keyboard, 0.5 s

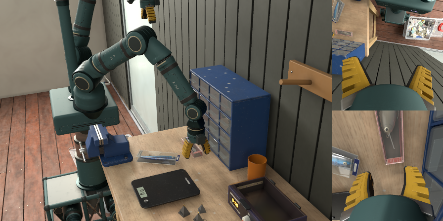R 91 784 1269, 0 100 0, 94 0 33, 62. L -98 332 1742, 0 100 0, -33 0 94, 87. Camera 823, -2 42 91, 100 4 0

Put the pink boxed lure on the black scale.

R> a14 r12 w57 i1 l2 x7
